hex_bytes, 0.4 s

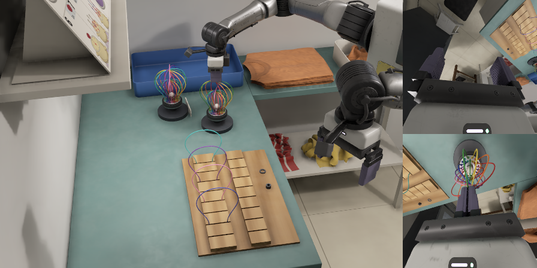R 21 947 1592, -1 100 0, 6 0 100, 1. L 259 648 756, 0 100 0, -60 0 80, 94. Base. Camera 1976, -2 60 80, 100 3 0

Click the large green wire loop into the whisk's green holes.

8067F2830800800800FF2800800800800800800000800800800
